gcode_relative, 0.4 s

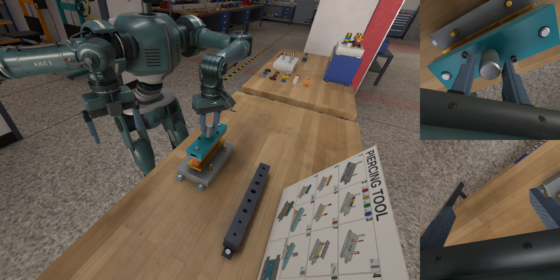R 338 -346 203, 0 1 -100, 17 98 1, 104. L 459 -90 159, 0 0 -100, -42 -91 0, 36. Base. Camera 829 -537 549, -50 62 -61, 75 66 6

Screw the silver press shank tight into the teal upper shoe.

T2 G91 G1 X-0.3 Y-0.2 Z-0.1 A0.0 B0.0 C48.0 S35.9
